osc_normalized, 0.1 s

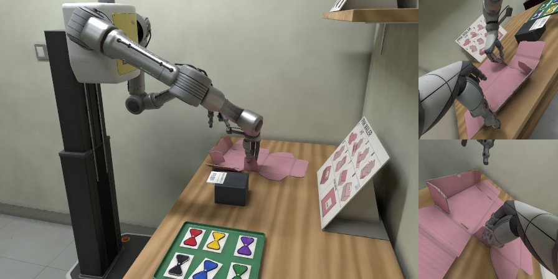R 602 60 854, 0 0 -100, 8 100 0, 0, tips 18 47 132, 23 60 135, 6 59 134, -11 58 131. L 447 243 937, 14 -4 -99, -87 48 -14, 73, tips 9 10 133, 16 -110 135, 6 -47 80, -11 -43 72. Base. Camera 667 -1251 1430, -17 92 -35, 98 18 -1

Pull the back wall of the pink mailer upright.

[-0.020, -0.046, 0.000, -0.004, 0.006, -0.068, 1.00, 0.000, 0.000, 0.000, 0.000, 0.000, 0.000, 0.000, 0.000, 0.000, 0.000, 0.000, 0.000, 0.036, -0.008, -0.003, 0.000, 0.000, -0.066, -0.40, 0.000, 0.000, 0.000, 0.000, 0.000, 0.000, 0.000, 0.000, 0.000, 0.000, 0.000, 0.000, 0.000, 0.000, 0.000]
